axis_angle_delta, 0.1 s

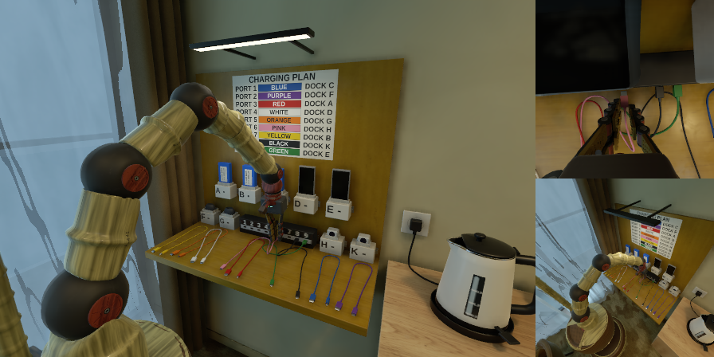R 705 -71 51, 17 -1 -98, -5 -100 0, 15. Base. Camera -181 -457 552, 87 42 -26, 43 -90 0

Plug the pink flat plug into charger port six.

position: 0.5 0.0 0.0; rotation: 0.06 1.00 0.00 0.6; gripper: 0.0
